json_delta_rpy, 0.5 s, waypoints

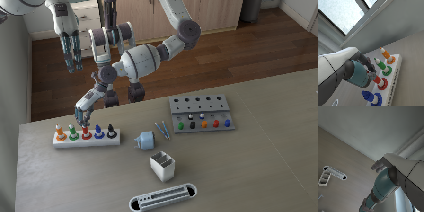R 732 -339 1366, 0 0 -100, 99 -17 0, 119, tips 21 -14 152, 30 130 154, 6 130 155. L 567 -338 869, 21 -16 -96, -40 88 -24, 0, tips 32 -60 149, 37 -76 156, 7 -60 149. Camera 1579 -429 1932, -65 30 -70, 41 91 1

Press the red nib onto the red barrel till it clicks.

{"right": {"position": {"x": -0.7, "y": 0.7, "z": 1.0}}, "left": {"position": {"x": 1.2, "y": 0.6, "z": -0.2}, "rotation": {"roll": 0.4, "pitch": -0.2, "yaw": 0.1}, "grip": 0.07, "thumb": {"thumb_x": -2.6, "thumb_y": 23.0, "thumb_z": 5.5}, "index": {"index_x": 1.0, "index_y": -9.0, "index_z": 0.0}, "middle": {"middle_x": -1.0, "middle_y": 3.4, "middle_z": -5.0}}}
